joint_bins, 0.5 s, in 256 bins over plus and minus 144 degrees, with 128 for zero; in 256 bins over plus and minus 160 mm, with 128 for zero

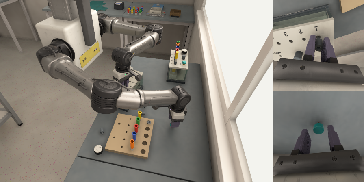R joints 92 26 -110 70 -82 73 21, 641 -180 53, 0 0 -100, -38 93 0, 42. L joints 89 0 -88 108 90 -92 -100, 344 -116 157, 0 0 -100, -46 -89 0, 18. Torso joints 321. Base. Camera 636 -747 739, -24 70 -67, 94 33 1

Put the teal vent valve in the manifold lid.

126 127 128 127 127 127 128 54 127 128 127 128 127 128 143 1 128 128 128 128
